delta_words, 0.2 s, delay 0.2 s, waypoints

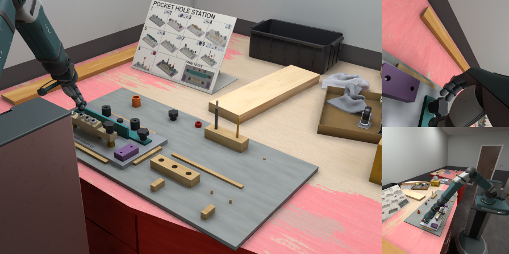R -362 710 1384, 36 92 15, -37 0 93, 44, tips 15 17 125, 24 76 125, 6 76 126. Base. Camera 779, 1 50 87, 100 -1 0

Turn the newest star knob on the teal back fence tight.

R tipnear 1 close 12t500508500i500495500m500495500 B500500500
